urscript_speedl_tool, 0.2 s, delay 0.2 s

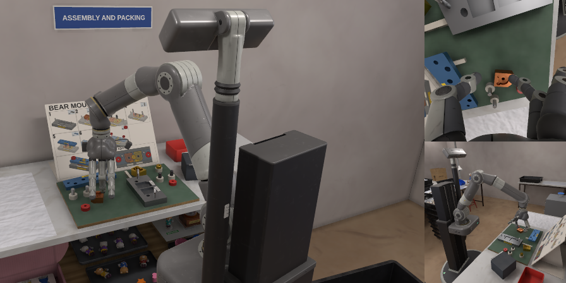R -341 743 1374, 1 100 -2, 20 -3 -98, 58, tips 0 -42 176, 30 123 158, 0 39 178, -30 123 158. Base. Camera 812, 2 38 92, 100 -6 0

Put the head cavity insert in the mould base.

speedl(in_tool([-0.010, 0.016, -0.014, 0.00, 0.00, 0.00]), a=5)
rq_move(159)
set_thumb([0.000, 0.000, 0.000])
set_index([0.000, 0.000, 0.000])
set_middle([0.000, 0.000, 0.000])
set_ring([0.000, 0.000, 0.000])
set_base([0.000, 0.000, 0.00])
